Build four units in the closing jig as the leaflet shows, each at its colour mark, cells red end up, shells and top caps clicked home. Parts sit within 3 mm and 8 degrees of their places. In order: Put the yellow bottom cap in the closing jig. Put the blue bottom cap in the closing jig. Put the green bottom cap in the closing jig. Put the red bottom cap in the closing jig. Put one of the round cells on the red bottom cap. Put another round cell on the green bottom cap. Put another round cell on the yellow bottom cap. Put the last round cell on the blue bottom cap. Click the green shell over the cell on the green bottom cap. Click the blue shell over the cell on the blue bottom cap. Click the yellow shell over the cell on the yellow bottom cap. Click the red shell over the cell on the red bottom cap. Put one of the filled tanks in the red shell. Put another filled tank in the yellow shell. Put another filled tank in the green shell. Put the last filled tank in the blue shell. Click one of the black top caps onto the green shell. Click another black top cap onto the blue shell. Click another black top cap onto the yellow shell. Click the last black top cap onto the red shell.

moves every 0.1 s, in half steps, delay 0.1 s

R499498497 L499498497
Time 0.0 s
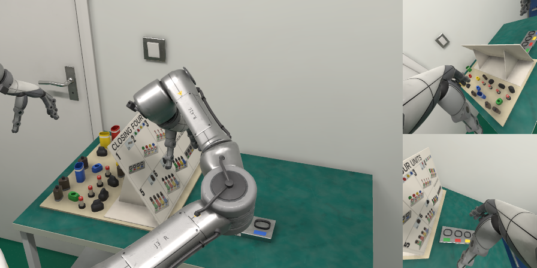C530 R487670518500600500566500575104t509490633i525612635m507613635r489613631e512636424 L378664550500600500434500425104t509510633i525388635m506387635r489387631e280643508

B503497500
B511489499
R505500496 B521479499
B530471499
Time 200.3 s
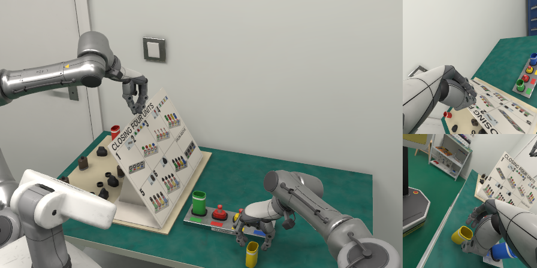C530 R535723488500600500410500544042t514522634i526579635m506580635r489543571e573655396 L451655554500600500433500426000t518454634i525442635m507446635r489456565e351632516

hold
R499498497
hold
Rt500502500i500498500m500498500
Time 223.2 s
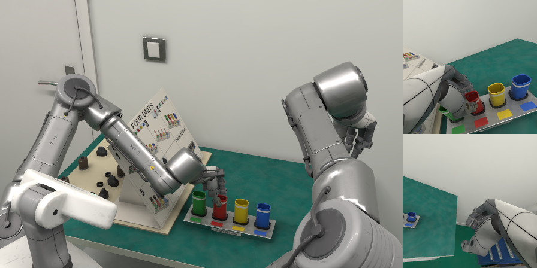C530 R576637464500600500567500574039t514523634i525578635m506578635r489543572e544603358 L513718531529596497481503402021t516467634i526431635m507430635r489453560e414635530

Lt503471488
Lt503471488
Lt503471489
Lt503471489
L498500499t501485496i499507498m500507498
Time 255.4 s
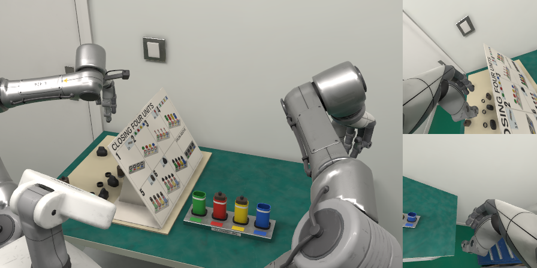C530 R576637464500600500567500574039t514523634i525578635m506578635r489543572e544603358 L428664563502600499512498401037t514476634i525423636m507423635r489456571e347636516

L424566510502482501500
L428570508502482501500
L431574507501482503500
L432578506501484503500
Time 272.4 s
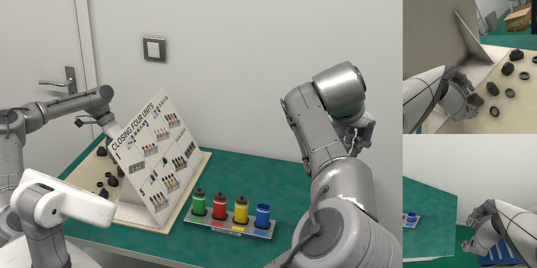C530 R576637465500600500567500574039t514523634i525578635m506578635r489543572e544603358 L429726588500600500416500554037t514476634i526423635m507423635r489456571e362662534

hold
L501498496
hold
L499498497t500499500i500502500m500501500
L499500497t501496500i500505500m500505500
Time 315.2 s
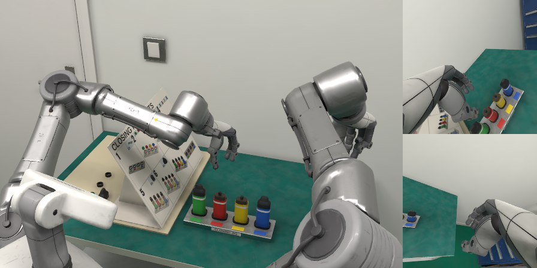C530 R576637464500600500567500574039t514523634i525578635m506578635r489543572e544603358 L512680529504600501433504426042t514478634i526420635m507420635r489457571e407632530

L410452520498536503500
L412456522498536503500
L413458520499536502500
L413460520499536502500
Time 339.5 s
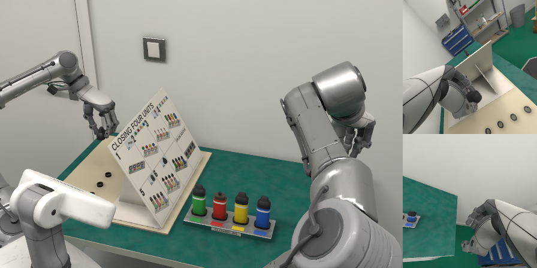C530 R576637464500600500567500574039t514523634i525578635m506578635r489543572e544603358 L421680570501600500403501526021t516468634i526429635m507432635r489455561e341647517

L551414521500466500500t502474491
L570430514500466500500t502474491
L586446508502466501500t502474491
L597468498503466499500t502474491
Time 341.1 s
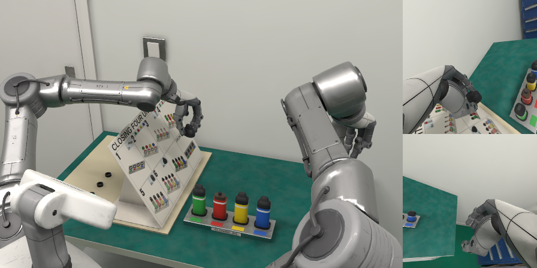C530 R576637464500600500567500574039t514523634i525578635m506578635r489543572e544603358 L490675556500600500431500428021t516468634i526429635m507432635r488453560e383634530

L560556434501470498500t502474491
L555560433501472498500t502474491
L551560433500474500500t502474491
L545560438500478500500t502474491e586506496
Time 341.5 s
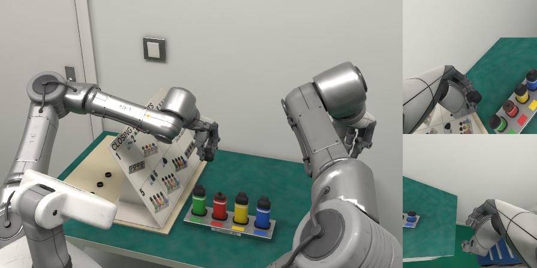C530 R576637464500600500567500574039t514523634i525578635m506578635r489543572e544603358 L504688542500600501449501414021t516468634i526429635m507432635r488453560e400634531

L538558449500482500500t502474491
L523548468498486499500t502474491
L507538485498490499500t502474491
L499524494t502474491
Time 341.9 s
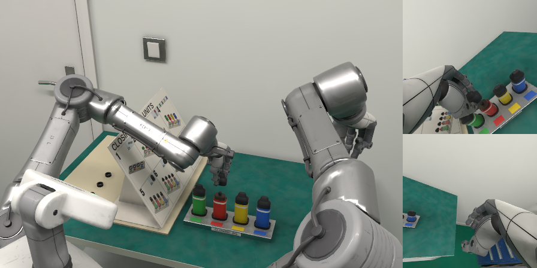C530 R577637464500600500567500574039t514523634i525578635m506578635r489543572e544603358 L512700531500600500462500407021t516468634i526429635m507432635r488453560e416636531

L499512497500498500500t502474491
Lt502474491
Lt502474491
Lt502474491
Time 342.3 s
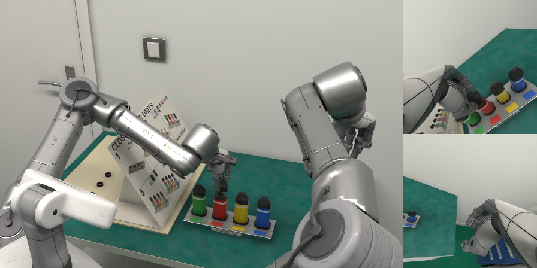C530 R576637464500600500567500574039t514523634i525578635m506578635r489543572e544603358 L513704531500600500465500406021t516468634i526429635m507432635r488453560e418638531

Lt502474491
Lt502474491
Lt502474490
Lt502474490
Lt502474490
L496500499t502474491
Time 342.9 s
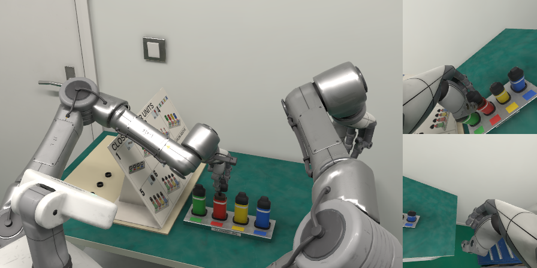C530 R576637464500600500567500574039t514523634i525578635m506578635r489543572e544603358 L513704531500600500465500406021t516468634i526429635m507432635r488453560e418638531

Lt502474491
Lt502474491
Lt502474491
Lt502474491
Lt502474491
L496502499499504497500t502474491
L493510503499512490500t502474491i497514495
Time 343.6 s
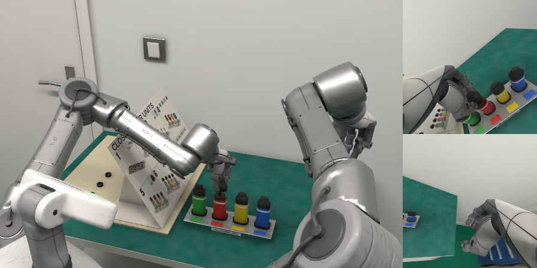C530 R576637464500600500567500574039t514523634i525578635m506578635r489543572e544603358 L512704531500600500465500406021t516468634i526429635m507432635r488453560e417638531

L492518505499512490500t502474491
L493522503499506494500t502474491
L498522499t503474491
L499522497t502474491
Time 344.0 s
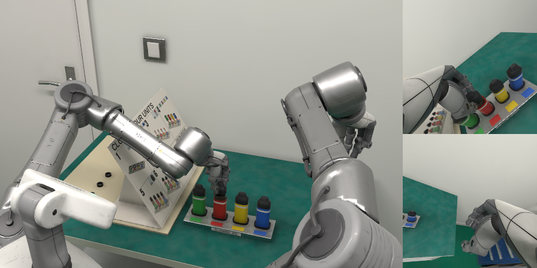C530 R576637464500600500567500574039t514523634i525578635m506578635r489543572e544603358 L512708532505600499458502409021t516468634i525429635m507432635r488453560e413641534

L499518497t502474491e506508502
L498516499t502474491e503506502
L498512499t502474491
L498512499t502474491
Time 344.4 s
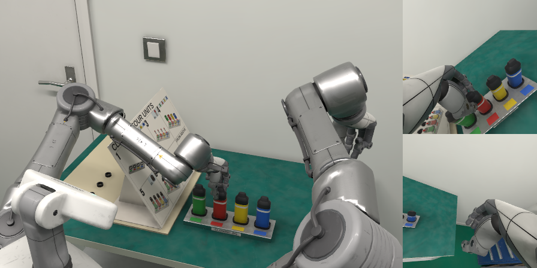C530 R576637464500600500567500574039t514523634i525578635m506578635r489543572e544603358 L512712531506600499458502409021t516468634i525429635m507432635r488453560e414643534

L497516501t502474490
L497520501t502474490i499513496
L497520501t502474491
Lt503473491i498512497
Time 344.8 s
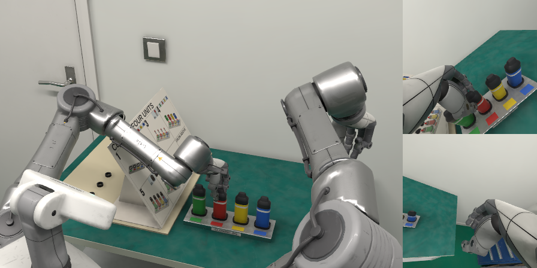C530 R576637464500600500567500574039t514523634i525578635m506578635r489543572e544603358 L512713531506600500458502409021t516468633i525430635m507433634r488453560e414644535

L497520501t503473491
Lt503473491
L497516501t503473490
L497508501t503473490
L497502501t503473490
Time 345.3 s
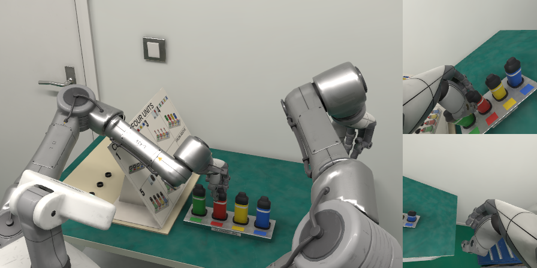C530 R576637464500600500567500574039t514523634i525578635m506578635r489543572e544603358 L512713531506600500458502409021t516468633i525429635m507433634r488453560e414645535

L497496501t503474491
L496494499t503474491m499512495
Lt503474491
Lt503474491
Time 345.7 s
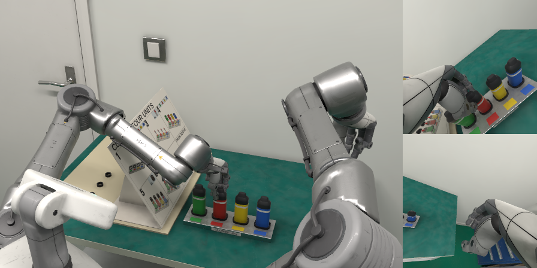C530 R577637464500600500567500574039t514523634i525578635m506578635r489543572e544603358 L512713532505600499458501409021t516468633i525429635m507432635r488453560e414644535

Lt503474491
Lt502474491i499513496
Lt502474491
Lt502474491
Lt502474491
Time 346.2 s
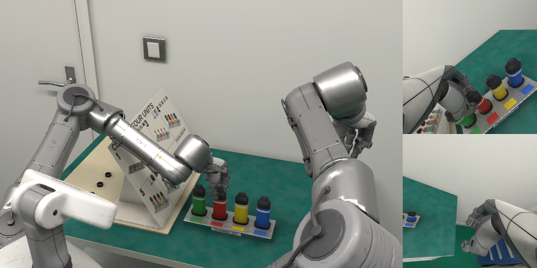C530 R576637464500600500567500574039t514523634i525578635m506578635r489543572e544603358 L512713532506600499458502409021t516468634i526429635m507432635r488453560e413644535

L498500499t501486496i499507498m500506497
L498502499t500500499i499500500m500501500
L498504499t500501500i500499500m500499500
Li500499500
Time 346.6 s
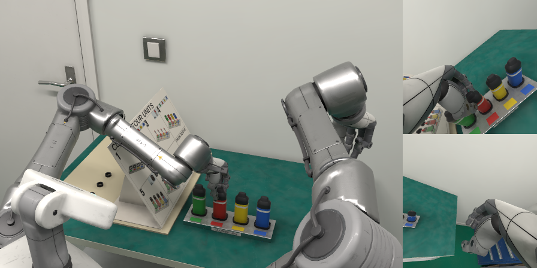C530 R576637464500600500567500574039t514523634i525578635m506578635r489543572e544603358 L512713532506600499458502409024t515470633i525428635m507432635r488453560e413644535

Lt500499500i500499500m500499500
Lt500501500i500499500m500499500
L498486499t499504500i500495500m500494500
L497462498t499509500i500492500m500490500r500502505
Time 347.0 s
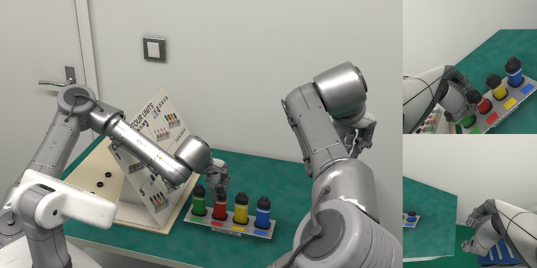C530 R576637464500600500567500574039t514523634i525578635m506578635r489543572e544603358 L512713532505600499458501409026t515471634i526427635m507430635r488453560e414644535

L491434492500498500500t498511500i500490500m500488500r501503507e490462486
L482416484t498511500i500489500m500488500r501503507e484450480
L478408476t498510500i500489500m500489500r500501506
L475410472t498510500i500489500m500489500
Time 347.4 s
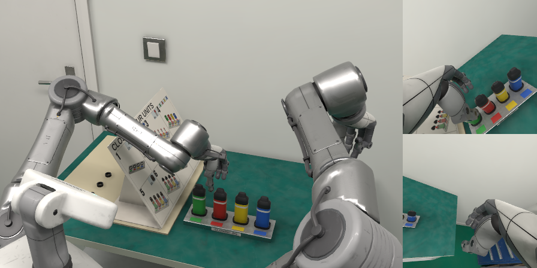C530 R576637464500600500567500574039t514523634i525578635m506578635r489543572e544603358 L509699529506600499459502409052t513483634i526414635m507415635r489456567e410637532

L479422474500502500500i500494500r500500503
L483440479i500498500
L488462485
hold
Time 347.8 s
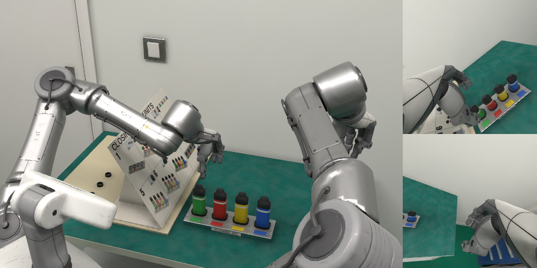C530 R576637464500600500567500574039t514523634i525578635m506578635r489543572e544603358 L505684524506600499458502409069t512491634i526406635m507407635r489456571e405629529

L497496498
hold
hold
hold
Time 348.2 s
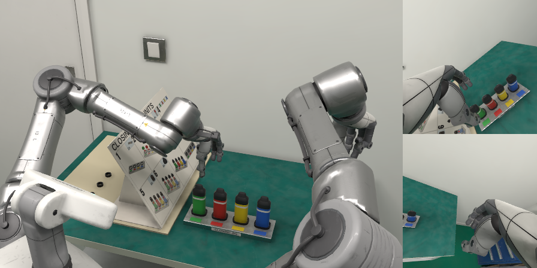C530 R576637464500600500567500574039t514523634i525578635m506578635r489543572e544603358 L505683524506600499459502409069t512491634i526406635m507407635r489456571e405628528

hold
hold
hold
hold
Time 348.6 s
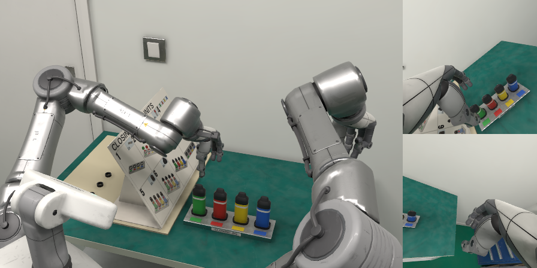C530 R576637464500600500567500574039t514523634i525578635m506578635r489543572e544603358 L505683524506600499459502409069t512491634i526406635m507407635r489456571e405628528

done
